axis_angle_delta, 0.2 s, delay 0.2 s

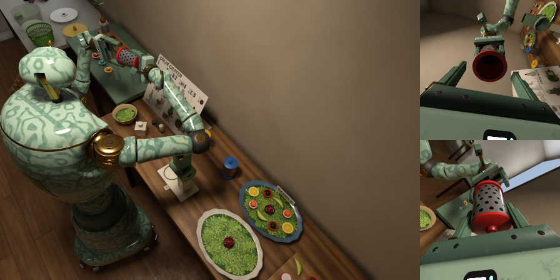R 436 24 455, 19 97 -15, 30 9 95, 68. L 428 106 449, 10 -99 7, 0 -7 -100, 100. Base. Camera -212 -823 1275, 50 33 -80, 60 -80 5

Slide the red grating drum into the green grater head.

right position: 0.0 0.0 0.0; gripper: 5.5
left position: 0.1 -1.3 0.2; rotation: -0.49 -0.37 0.79 0.1
base: 0.0 0.0 0.0
